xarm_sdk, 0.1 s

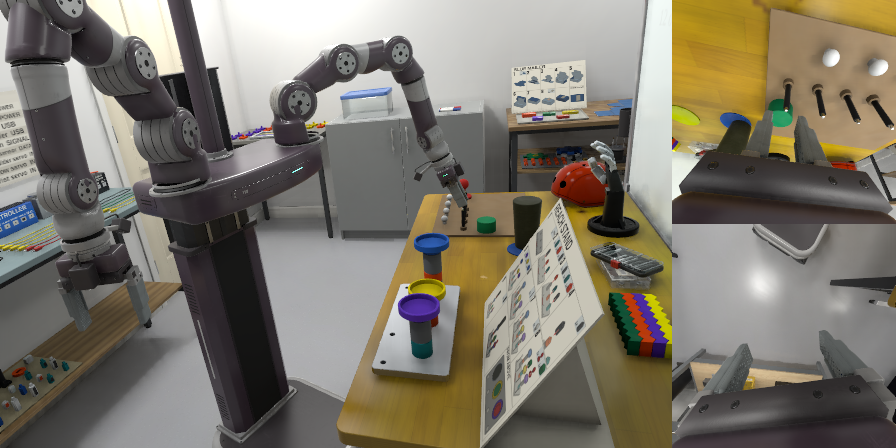R 174 -444 982, 0 -1 -100, 78 62 0, 94. L 344 573 849, 37 13 -92, -34 94 0, 32. Base. Camera 917 -703 1364, -61 70 -37, 78 61 -13
right.set_servo_cartesian([173.5, -443.7, 982.2, -179.8, 0.4, 128.5])
right.set_gripper_position(850)
left.set_servo_cartesian([343.6, 572.7, 848.6, -179.9, 23.3, -159.9])
left.set_gripper_position(290)
base.move(0.0, 0.0, 0.0)

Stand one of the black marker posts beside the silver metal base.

right.set_servo_cartesian([173.6, -443.3, 982.3, -179.7, 0.4, 128.5])
left.set_servo_cartesian([344.1, 573.1, 822.2, -179.9, 23.4, -159.9])
base.move(0.0, 0.1, 0.0)
